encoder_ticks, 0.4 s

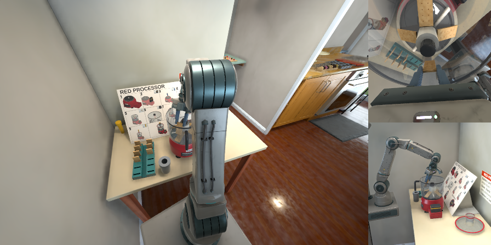R joints 19 15 -5 101 13 85 28, 438 -108 252, -22 33 -92, -82 -57 0, 34. Torso joints 554. Base. Camera -2 110 684, 66 -36 -66, -48 -88 0
2261,2214,1992,3196,2200,3014,2365,34,554,0,0,2048

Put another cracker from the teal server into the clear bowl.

2264,2241,1990,3235,2214,2956,2359,32,554,0,0,2048
